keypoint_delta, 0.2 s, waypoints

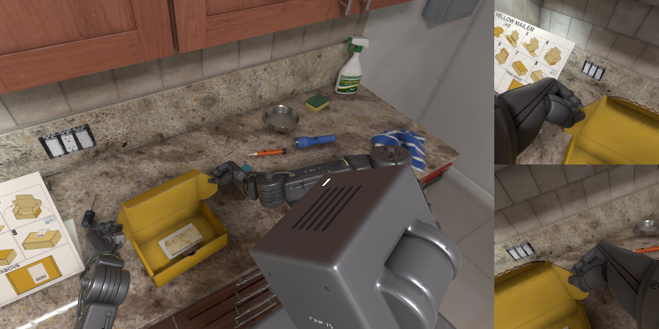R -72 685 589, -86 51 1, 1 -1 100, 0, tips 13 33 104, 17 44 105, 4 44 104, -10 43 102, -23 41 92. L -290 685 426, 23 51 83, 96 0 -27, 0, tips 13 -33 104, 18 -44 105, 4 -44 104, -11 -43 102, -23 -41 92. Base. Camera 868, 3 73 69, 100 -4 0

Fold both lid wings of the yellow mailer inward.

R502512462491483538498484537t502515494i500490496m500497499r500499500l500501500 L535511489464486518463486511t502485494i499508497m500504498r500502499l500501500 B500500500
